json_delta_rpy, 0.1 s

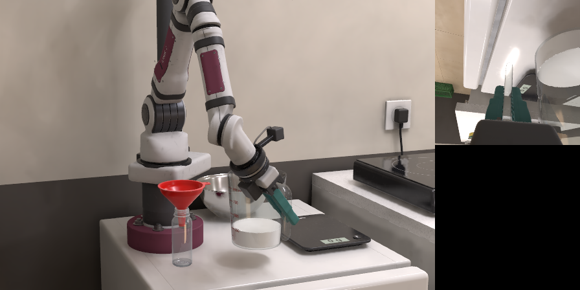R 314 -75 117, 32 56 -77, -85 52 3, 10. Camera 742 -1368 524, -40 90 -19, 91 41 0

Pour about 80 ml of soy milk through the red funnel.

{"arm": {"position": {"x": 0.0, "y": -0.1, "z": 2.3}, "grip": 0.00}}
